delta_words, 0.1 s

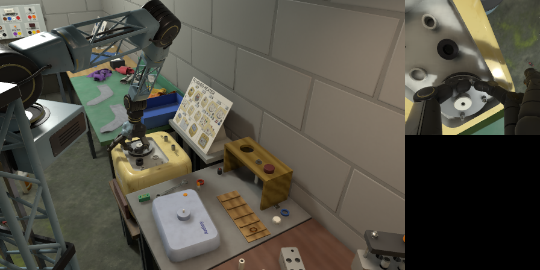R -345 852 1242, -14 99 1, -99 -14 8, 5, tips 0 -16 158, 30 114 165, 0 13 160, -30 114 166. Camera 878, 0 52 85, 100 0 0

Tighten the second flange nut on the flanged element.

R left 2 down 1 tipaway 0 close 5t500523483i500492505m500465472r500492505
